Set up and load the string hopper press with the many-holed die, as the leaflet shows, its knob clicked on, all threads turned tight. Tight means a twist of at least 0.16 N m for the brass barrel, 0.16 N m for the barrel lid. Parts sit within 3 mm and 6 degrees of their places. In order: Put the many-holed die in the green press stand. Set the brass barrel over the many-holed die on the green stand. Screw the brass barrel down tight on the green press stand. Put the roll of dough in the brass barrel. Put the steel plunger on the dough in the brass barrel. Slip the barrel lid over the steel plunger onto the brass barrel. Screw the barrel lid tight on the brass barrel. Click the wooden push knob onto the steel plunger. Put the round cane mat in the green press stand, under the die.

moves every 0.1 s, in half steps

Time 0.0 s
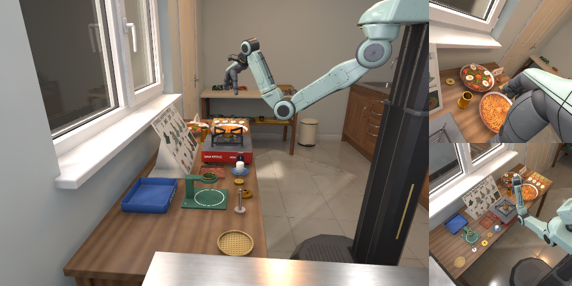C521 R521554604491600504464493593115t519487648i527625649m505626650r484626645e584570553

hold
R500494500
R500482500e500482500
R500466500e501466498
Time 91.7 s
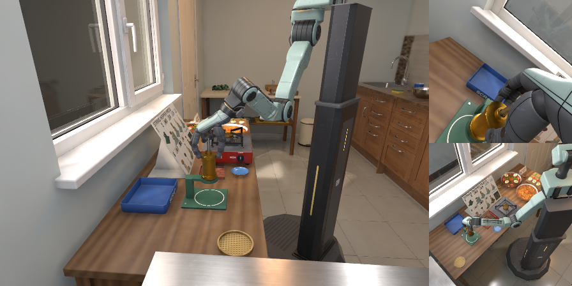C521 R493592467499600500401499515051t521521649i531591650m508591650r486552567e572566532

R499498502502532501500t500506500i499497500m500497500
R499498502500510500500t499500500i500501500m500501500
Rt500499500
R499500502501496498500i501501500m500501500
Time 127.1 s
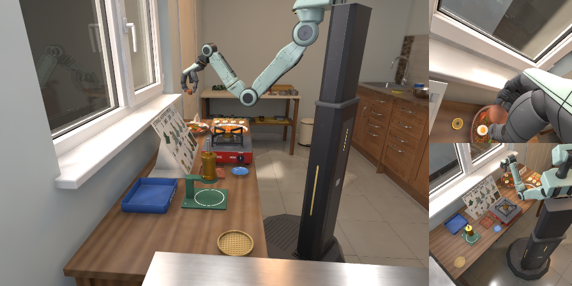C521 R461559637496600503416495554035t520530648i531583650m508584649r486552567e547565603

R490498396498486499500
R493498395498486499500
R497498396498486499500
R500498396499486502500
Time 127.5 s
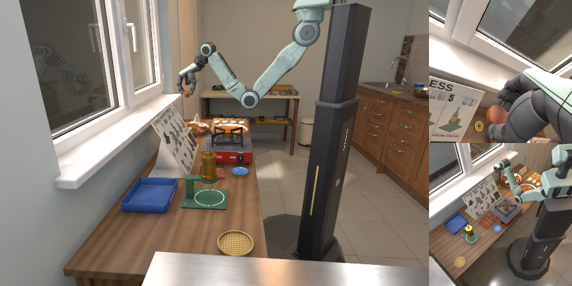C521 R459559614497600502410496544035t520530648i531583650m508584649r486552567e547566593

R501496394499486502500
R503496396498486499500
R507498397498486499500
R510498396498486499500
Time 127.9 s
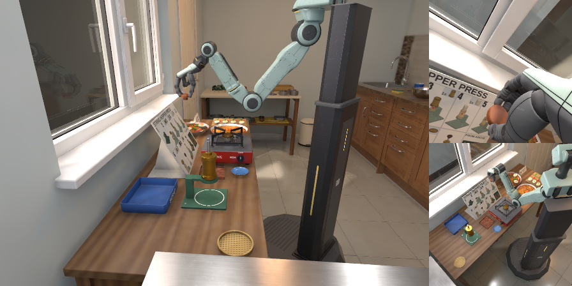C521 R460558590496600502406496534035t520530648i531583650m508584649r486552567e547567583

R513496396500488500500
R515496397500488500500
R517498397498486499500
R520498396498484499500
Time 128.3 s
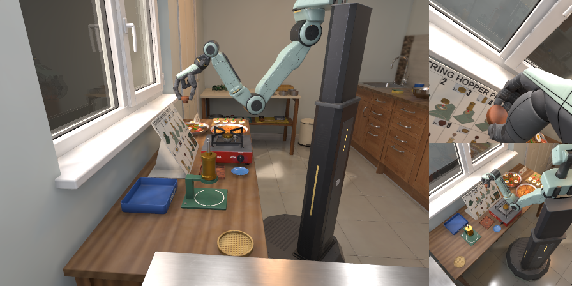C521 R463557566496600502403496525035t520530648i531583650m508584649r486552567e549568572

R523498399500486500500
R526498399499486502500
R529496398497486500500
R532496401498486499500
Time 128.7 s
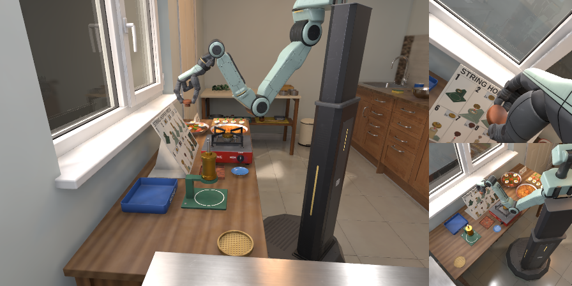C521 R468557543496600501401496514035t520530648i531583650m508584649r486552567e552568562

R531498402498486499500
R534498402498486499500
R534498402500486500500
R535498400500486500500
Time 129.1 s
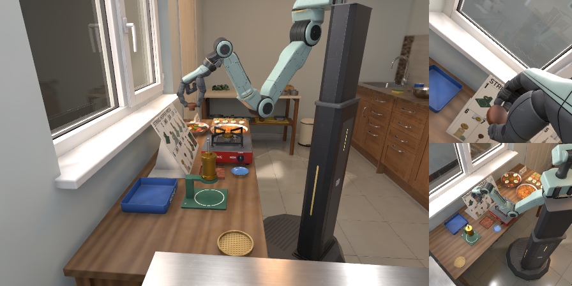C521 R475556521496600501400496503035t520530648i531583650m508584649r486552567e555567551

R537498402498486499500
R534498405498486499500
R522500436
R509500479
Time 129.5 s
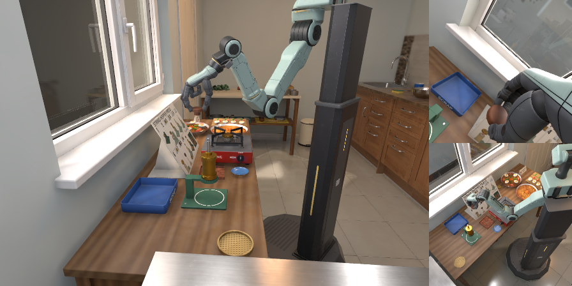C521 R482556502496600501400496495035t520530648i531583650m508584649r486552567e558565543

hold
R499500504
hold
hold
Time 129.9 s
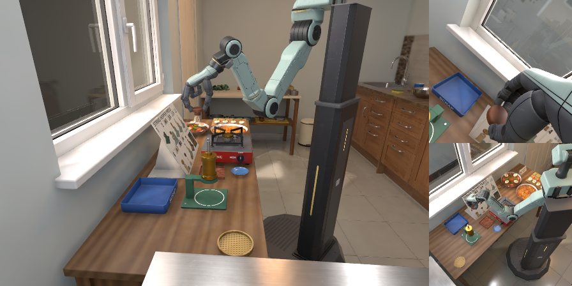C521 R482556502497600500400497495035t520530648i531583650m508584649r486552567e558565543

hold
R500498500
R502498501
hold
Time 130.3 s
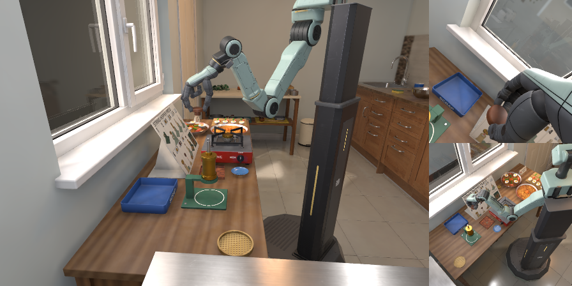C521 R482556502497600500400497495035t520530648i531583650m508584649r486552567e558565543

hold
R516500457500492500500
R529502414500488500500
R537504397502486501500
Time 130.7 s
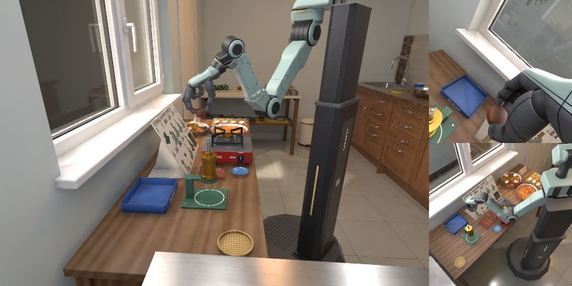C521 R485556492497600500401497490035t520530648i531583650m508584649r486552567e560564538

R536508399499486502500
R534510408499488502500
R529514421499488502500
R520524445498490499500
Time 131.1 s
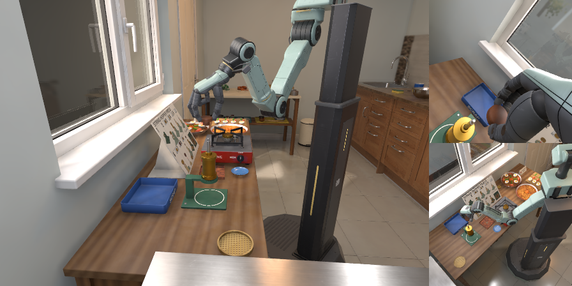C521 R492559471496600500402496480035t520530648i531583650m508584649r486552567e564561530

R511530470
R504520488
Rm499484495
R500500503
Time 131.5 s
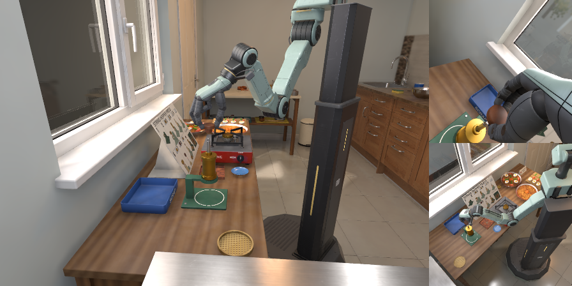C521 R494563467497600500402497478035t520530648i531583650m508584649r486552567e566562530

hold
hold
hold
R498508499
R498518499
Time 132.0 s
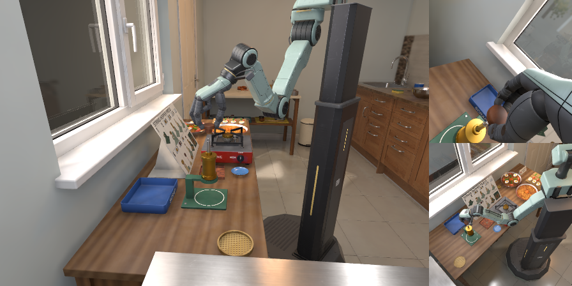C521 R494564467496600499402496478035t520530648i531583650m507584650r486552567e566562530

R500520500
R500518500
R500516500
R502514501
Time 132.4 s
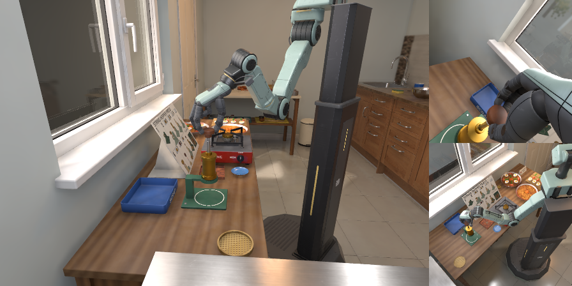C521 R494568467497600499402496478035t520530648i531583650m507584650r486552567e567564532

R502512501
R500510500
R500506500
hold
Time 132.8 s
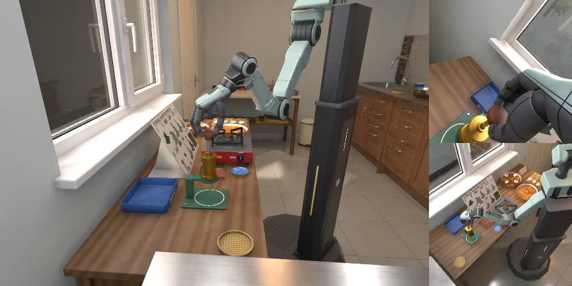C521 R494571467497600499402497478035t520530648i531583650m507584650r486552567e568565533

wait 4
R499498502
hold
Rt502531490
hold
hold
R502526501
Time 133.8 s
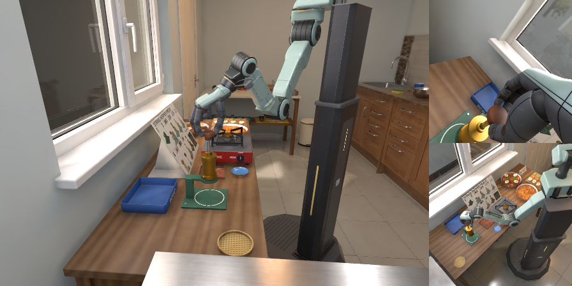C521 R494570467496600499402496478035t519530648i531583650m507584650r486552567e568565533

R502542501
R502514501
R499488502t504532489
R497478498
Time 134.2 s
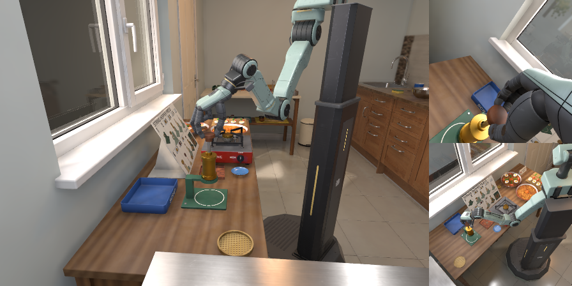C521 R494571468496600499402496478035t519530648i531583650m507584650r486552567e568565533

R498474499
R503482502
hold
hold
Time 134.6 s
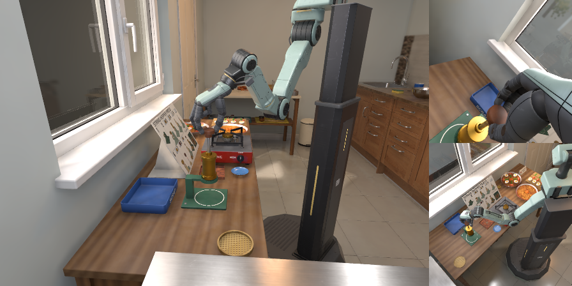C521 R494568468496600499402496478035t520530648i531584650m507584650r486552567e567564532

R498500499t503531490m500484494
hold
hold
hold
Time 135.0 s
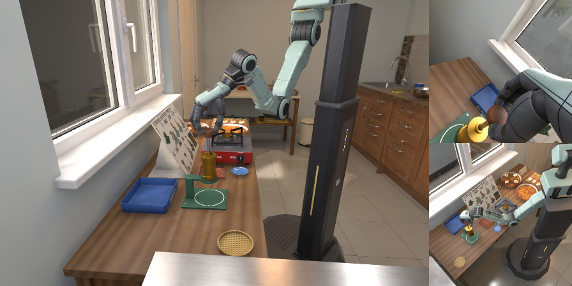C521 R494568467497600499402496478035t520530648i531583650m508584650r486552567e567564532

R502498501
hold
hold
R502506501
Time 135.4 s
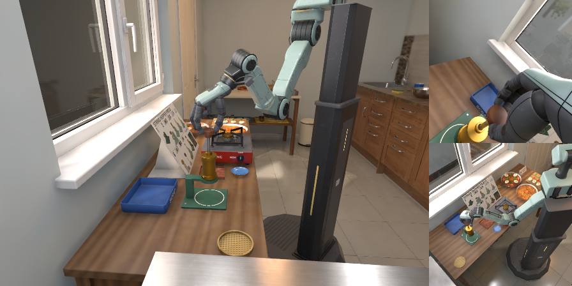C521 R494568467497600499402496478035t520530648i531583650m508584650r486552567e567564532

R502512501t501523494i499488497m500488496
R500516500t500508498i500496499m500496499
R500514500t500499500i500501500m500501500
R500508500
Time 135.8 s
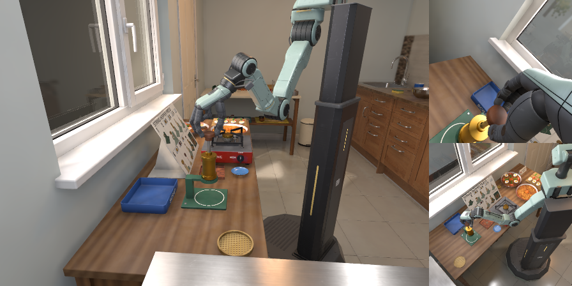C521 R494571467497600499402497478037t519528648i531584650m508584650r486552567e568565533

Ri499501500m500501500
Rt500500499i500501500m500501500
R502498501500498500500t500498500i500503500m500503500
Rt500493500i500507500m500507500r500498504
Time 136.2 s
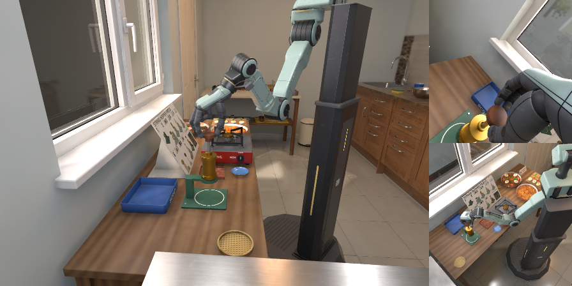C521 R494571467496600499403496477042t519526648i531587650m508587650r486552567e568565533

R500498500t500491501i500509500m500508500r500498506
R500488500i500506500m500505500r500499506
R500476500t500497500i500502500r500499507
R500466500r500499506
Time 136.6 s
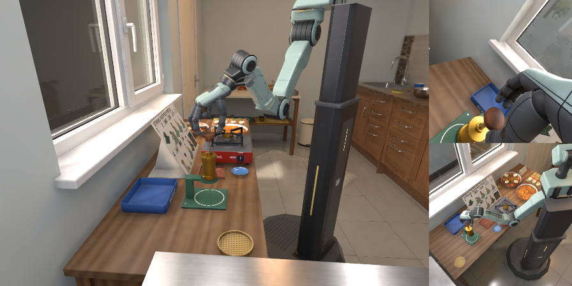C521 R494568467496600499403496477057t519519649i531594650m508594650r486550575e567564532

R500466500r500498505
R500478500r500499503
hold
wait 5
R500502500
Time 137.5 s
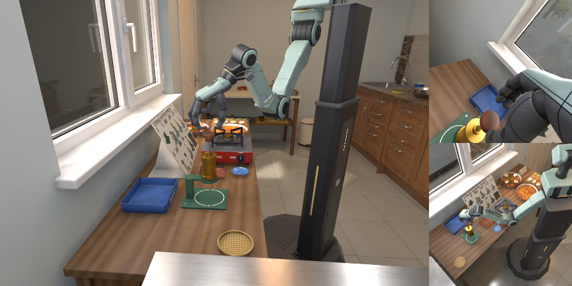C521 R494564467497600499403496477056t519519648i531594650m508594650r486548580e566562530

hold
hold
hold
R503490492492502504500t500496500i500503500m500504500
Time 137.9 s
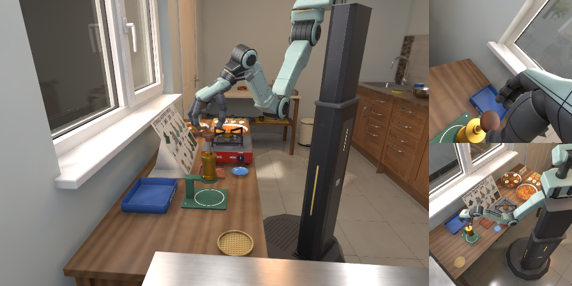C521 R494564467496600499403496478056t519519648i531594650m508594650r486548580e566563531

R508486483485502506500t500493500i500507500m500507500
R515498471478502508500t500490500i500510500m500510500
R519518456473502509500t500489500i500511500m500511500
R522534446471502508500t500489500i500511500m500511500
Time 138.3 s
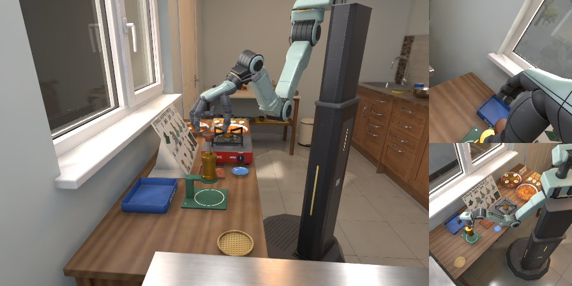C521 R497565458490598481403486481080t519507648i531606650m508606650r486548580e571566533

R524546440468502505500t500489500i500510500m500511500
R525554436468502503500t500489500i500510500m500511500
R526556431471502498500t500488500i500510500m500511500
R526558429477502494500t500489499m500511499
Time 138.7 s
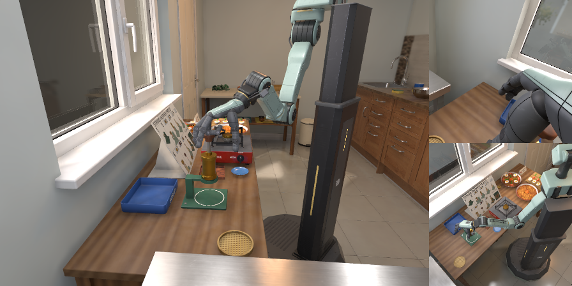C521 R502576442489591461403482486109t519492649i531620650m508620650r486548580e578572537

R527558427482502491500i499504500
R525558426487502487500i500505499m500504500
R525558426491500488500i500504499
R524558427491500488500
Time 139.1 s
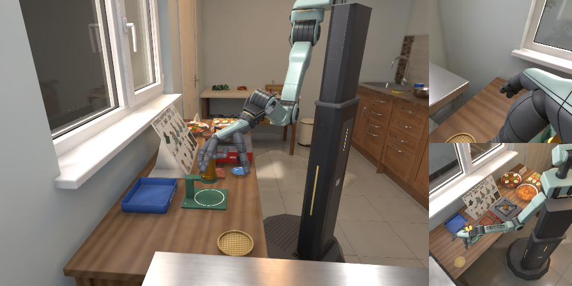C521 R508589425496588453401489488115t519488648i531625649m508626650r486548580e580570533

R524558427491502488500
R522564433486502492500
R521572440480502497500
R519580454477504500500
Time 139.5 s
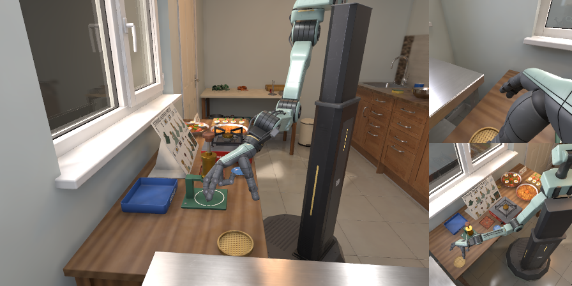C521 R512604411500582443401493491115t519487648i531626649m508626650r486548580e580567527

R516584464477504500500
R509586476477504500500
R505582487480504500500
R504568495486502499500
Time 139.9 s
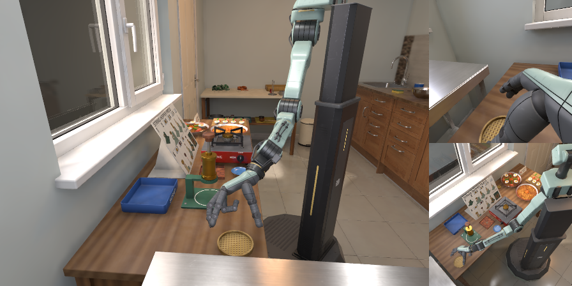C521 R514622405499572431400493494115t519487648i531626649m508626650r486548580e581566525

R502548501493502499500
R500524503497502500500
hold
R500500500
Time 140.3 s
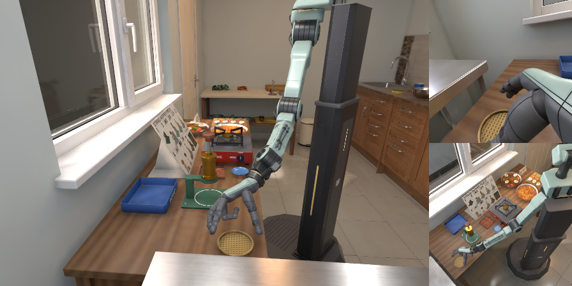C521 R515627405498570429400492495115t519487648i531626649m508626650r486548580e580564524

hold
hold
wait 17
R500512500
R500526500
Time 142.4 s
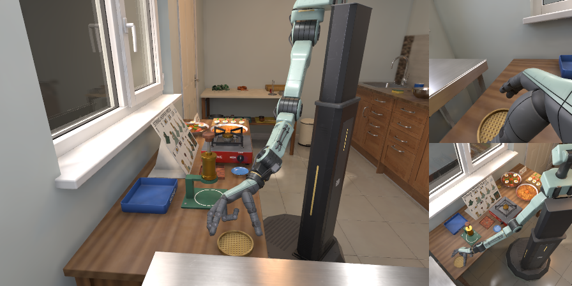C521 R514629405498571429400492495115t519487648i531626649m508626650r486548580e580564523

R500534500
R500536500t500506501i500495501m500498500
R500530500t500509501i500492501m500495500
R500522500m500491500
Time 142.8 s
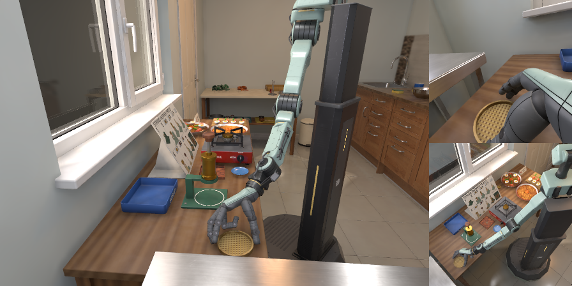C521 R514636405498571429400492495107t519495649i531619650m508622650r486548580e578559518

R500512500t500505500i500495500m500490500
Rt499501500i500496500m500500499
R502504501t499506501i500499500m500501500
Rt498510502i500499501m500499501r500500497
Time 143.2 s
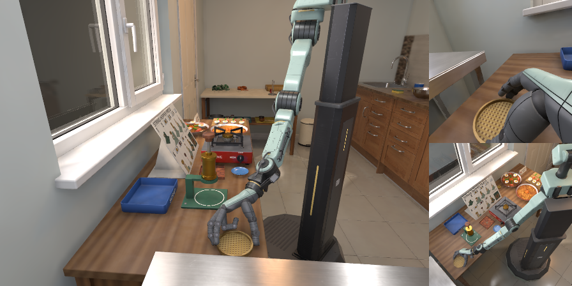C521 R514636405498570429400493495104t522495649i531615650m508621649r486548579e576556516

Rt497513502i500498501m500495501r500500496
Rt497510502
Rt496509501m500493500r500500497
Ri500499500r500500497
R500500503r500500497
